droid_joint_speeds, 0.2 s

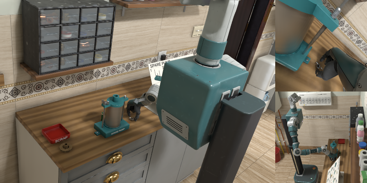R joints 13 40 -29 92 23 -52 29, 541 -254 875, 1 -1 -100, 100 1 1, 20, tips 15 22 124, 15 71 126, 7 44 74, -10 40 66, -21 40 59. Torso joints 868. Base. Camera -349 691 1721, 60 -65 -47, -66 -73 15

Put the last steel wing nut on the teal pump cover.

[-0.01, -0.03, -0.01, -0.06, -0.02, 0.06, -0.01, 0.79, 0.000, 0.000, 0.000, 0.000, 0.000, 0.000, 0.000, 0.000, 0.000, 0.000, 0.000, 0.000, 0.000, 0.000, 0.000, 0.000, 0.000, 0.000, 0.00]
